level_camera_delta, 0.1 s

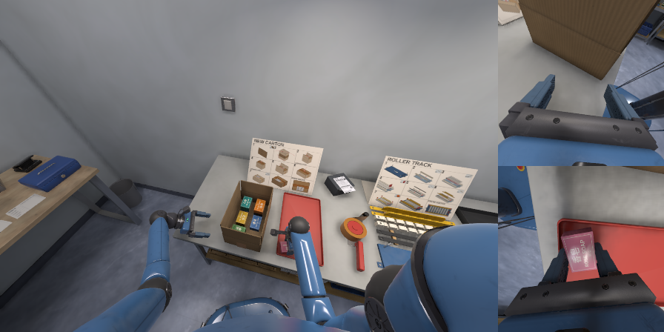R 193 849 280, 0 100 -1, -3 1 100, 50. L -209 806 367, 84 53 11, 13 0 -99, 94. Base. Camera 881, 0 72 70, 100 0 0

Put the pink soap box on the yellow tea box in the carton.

R500500500501500500460 B500500500
